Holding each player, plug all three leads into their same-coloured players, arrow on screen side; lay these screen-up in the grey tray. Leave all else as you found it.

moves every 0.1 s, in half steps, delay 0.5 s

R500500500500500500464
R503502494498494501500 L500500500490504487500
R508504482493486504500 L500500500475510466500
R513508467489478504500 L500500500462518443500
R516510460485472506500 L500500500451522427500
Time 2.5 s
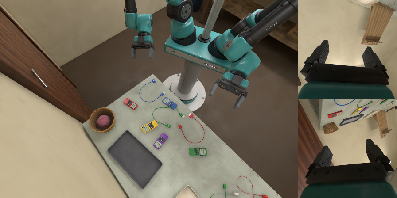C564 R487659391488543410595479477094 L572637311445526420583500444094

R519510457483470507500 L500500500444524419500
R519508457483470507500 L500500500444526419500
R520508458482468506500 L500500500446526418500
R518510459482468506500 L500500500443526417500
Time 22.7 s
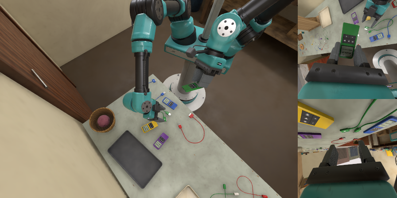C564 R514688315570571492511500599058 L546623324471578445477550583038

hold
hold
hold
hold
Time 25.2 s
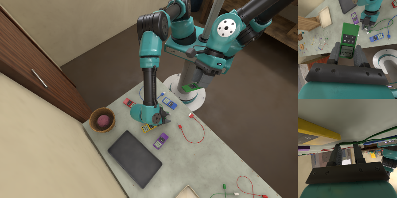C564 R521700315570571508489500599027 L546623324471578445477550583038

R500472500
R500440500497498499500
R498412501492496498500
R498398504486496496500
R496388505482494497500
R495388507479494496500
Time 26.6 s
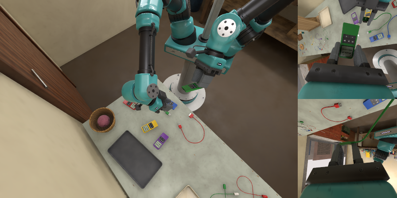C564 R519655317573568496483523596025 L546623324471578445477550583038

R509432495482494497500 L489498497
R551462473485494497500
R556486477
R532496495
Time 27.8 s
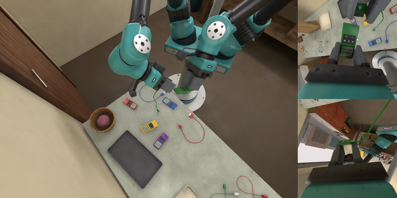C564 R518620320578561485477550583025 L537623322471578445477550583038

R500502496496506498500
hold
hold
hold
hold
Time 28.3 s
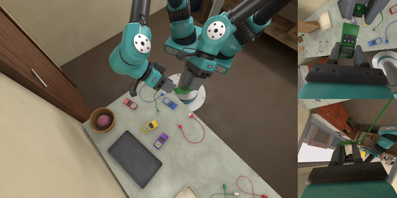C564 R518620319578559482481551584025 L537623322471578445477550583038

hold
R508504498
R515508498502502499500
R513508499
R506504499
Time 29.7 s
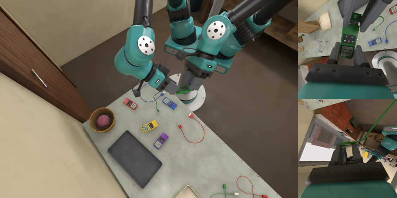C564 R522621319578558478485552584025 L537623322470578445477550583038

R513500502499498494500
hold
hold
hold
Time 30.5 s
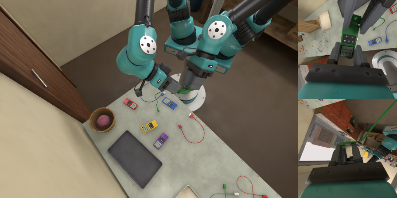C564 R523622319579557478485553584025 L538623322471578445477550583038

R497500499500500500510
R497500499500500500505
hold
hold
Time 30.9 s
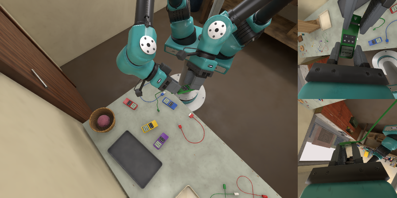C564 R523622319579557478485553584025 L538623322471578445477550583038

R499500498500498500500
R497500499502492503500
R496500500504486507500
R497498499501488506500
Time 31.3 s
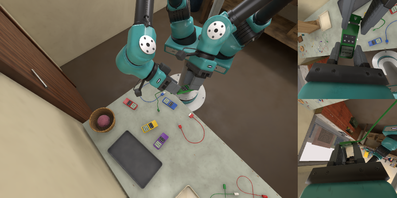C564 R523621319578558478485553584031 L537623322471578445477550583038

hold
hold
R500500500502500499485
hold
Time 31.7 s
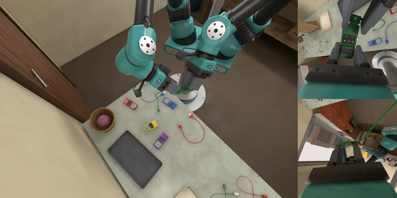C564 R522622319578559480482552584030 L537623322471578445477550583038

R500500500
hold
R501500502500500500490
R508500502500500500490
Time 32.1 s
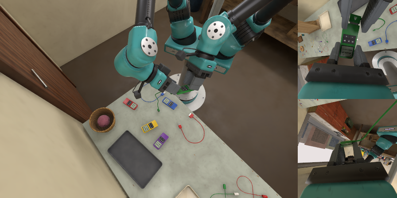C564 R522621319578561485476551583030 L537623322471578445477550583038

R516500504
R522500506501498497500
R525500507501496495500
R521500504
hold
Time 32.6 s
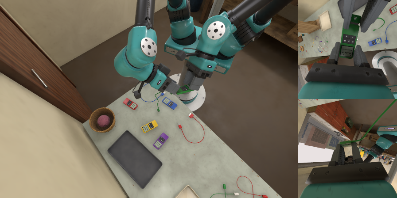C564 R522621319578561485477550583025 L537623322471578445477550583038

R504500500501498497500
R494500497500498500500
R491500496500500500500
R494500497
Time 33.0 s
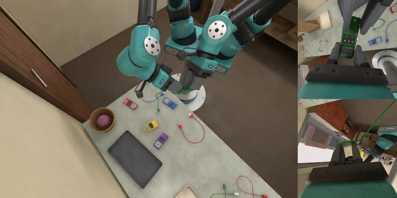C564 R524621320578561485477550583025 L538623322472579445477550583038

hold
R497500499
hold
hold
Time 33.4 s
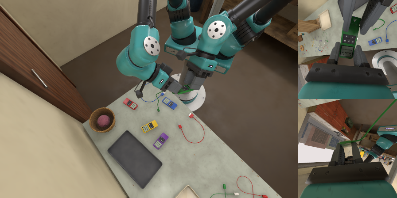C564 R523621320578561485476550583025 L538623322471578445476550583038

hold
R500500500
R503500501500500500515
hold
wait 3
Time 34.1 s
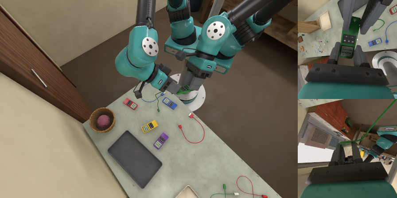C564 R523621319578561485477550583025 L537623321471578445476550583038

hold
R481482507
R461466513498498501532
R455472519490490506500
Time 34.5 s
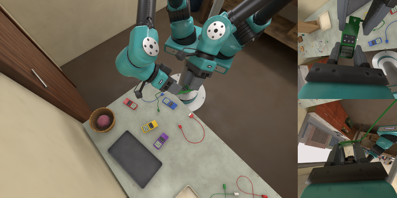C564 R523621319578561485477550583040 L537623322471578445477550583038

R464494521481482511500 L500500496
R476520523478478513500 L494502473501496502500
R490540522478476513500 L489504449505494504500
R498548517476476514500 L483506422509490504500
R503548517476476514500 L480508405510488506500
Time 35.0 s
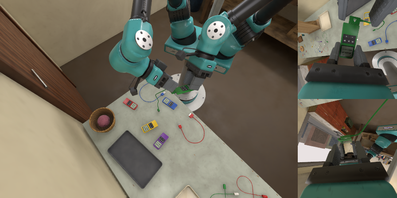C564 R518617321578561485475551582049 L537623322471578445477550583038

R502550515477474516500 L478510397511486507500
R502548515477476516500 L479506399509486508500
R502550515476476514500 L478508397511486507500
R503548517478476513500 L478508397511486507500
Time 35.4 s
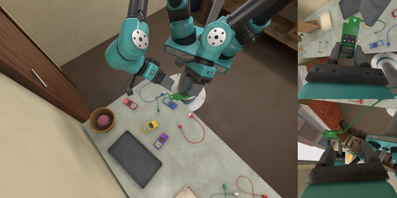C564 R514622326574566487457561567072 L536623314471579446473547584038

R502548515479476515500 L474516399510486506500
R502548515477476516500 L469526407508486507500
R502550515476476514500 L460550424511486507500
R503548517476476514500 L454568444511486507500
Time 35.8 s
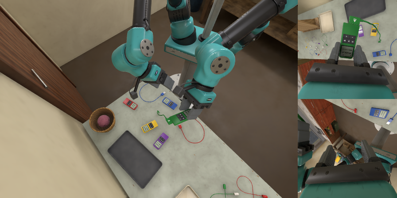C564 R514633329569572487440566545072 L531625292472582450463538585038

R502548515476476514500 L449582460510486506500
R504546514476476514500 L446586471509486508500
R502548515478476513500 L447588475509486508500
R502548515476476514500 L448588475511486507500
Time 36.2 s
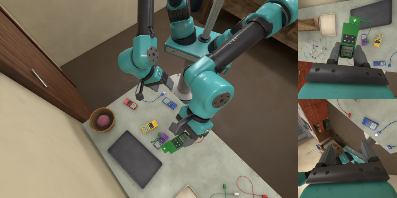C564 R515644333563576486426564521072 L524630272472585455452529583038

R502548515476476514500 L448588474511486507500
R504546514477478516500 L448588475511486507500
R504548514477478516500 L448590477511486507500
R502548515476476514500 L449590476511488507500
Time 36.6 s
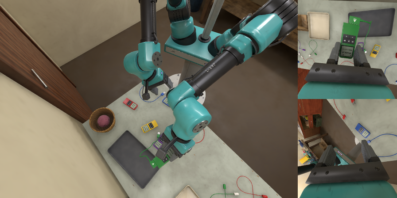C564 R515654336558580483419558496072 L513648263472587459442519580038

R502548515478476513500 L456594479508488507500
R502548515478476513500 L468592484507490505500
R504548514476476514500 L483564491
R503546512476476514500 L495532496501498502500
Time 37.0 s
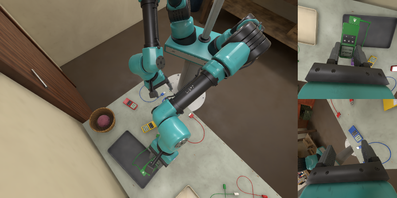C564 R516664339552582478416546471072 L502667258472589464434509574038

R504546514476476514500 L499510498
R502548515476476514500
R502546515477476516500
R503544512479478515500
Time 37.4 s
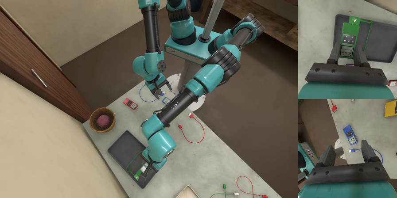C564 R516675342549583473419530449072 L494687254471590468428501569038

R502530508484484509500
R501516506493492504500
hold
hold
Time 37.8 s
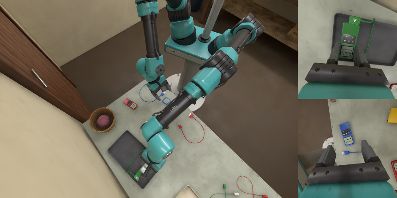C564 R517685345545582466428511431072 L493689254471590468427501569038

hold
hold
hold
R514514488499498498478 L498514508500498500500
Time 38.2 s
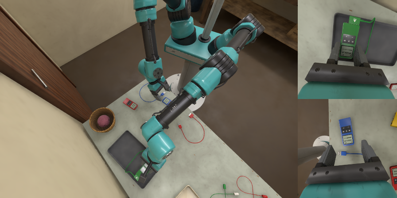C564 R518691347544582462435500424072 L493689254471590468427501569038

R524526477 L495528515500494500500
R524532477 L495536512500492500500
R516528484 L497532506500494500500
R510526490 L499526503
R506522494 L499518503
R503514498 L500516500
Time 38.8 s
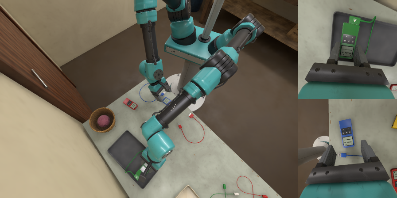C564 R519693345545581463435500424065 L493691255471590468426501568038

R502506499500500500479 L500514500
L500510500
L500504500500500500510
hold
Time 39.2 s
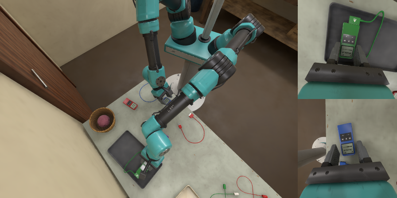C564 R523699342545581463435500424050 L492698256473590467424501565038

hold
hold
hold
L500500500
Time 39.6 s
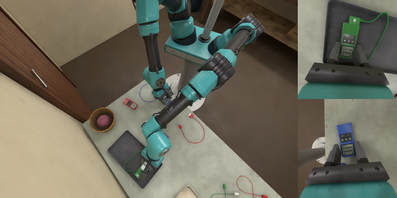C564 R523700342545581463435500424039 L492700256472590467424501565039

L500498500
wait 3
R500474500
R498444501 L500496500500500500509
R484422509499504503500 L503472505
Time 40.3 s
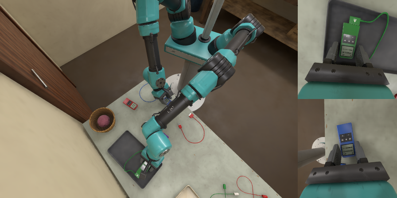C564 R523700342545581463435500424039 L493700256473590467424501565048

R465414520503508505500 L506448515502504499500
R446416531506514506500 L508442546501518495500
R434426538508518507500 L509458580501530490500
R427430542508522507500 L506476603502534487500
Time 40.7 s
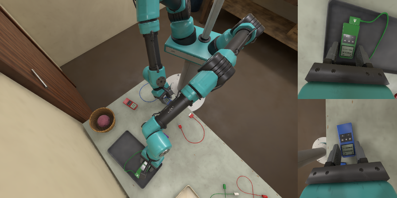C564 R523696342545581463435500424039 L493700256473590467424501565048

R427434542507524508500 L505496608502536487500
R426436543505524509500 L506504610502538487500
R426436540505526509500 L506504610504536486500
R425434541503528510500 L506504614504538486500
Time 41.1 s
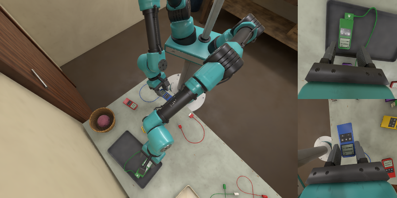C564 R514679347539584462430500429039 L494690263472591470430502572057

R426432540501528509500 L506504610502538487500
R431426540499528510500 L506504610502536487500
R435422535497528511500 L504506611504536486500
R447414528494528513500 L505504613504536486500
